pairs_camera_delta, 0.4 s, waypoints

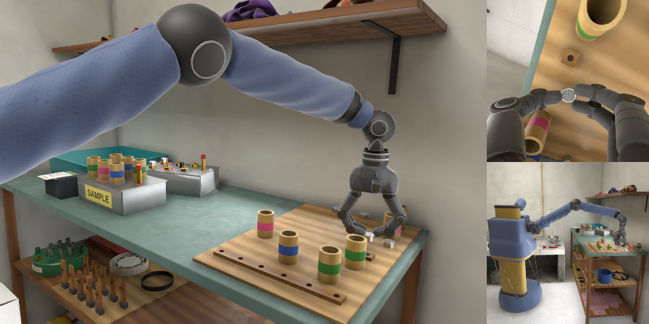R 307 178 850, -1 98 18, -94 -7 33, 16, tips 0 -21 159, 15 18 160, -15 17 160. Base. Camera 372, 2 -98 -19

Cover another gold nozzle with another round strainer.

position x=-68 y=-36 z=+64 rotation rx=+0.0 ry=-0.5 rz=-0.1 grip=-15 thumb thumb_x=+0 thumb_y=+3 thumb_z=-1 index index_x=+0 index_y=-2 index_z=-1 middle middle_x=+0 middle_y=-3 middle_z=-2 | base forward=+0 left=+0 turn_left=+0.0
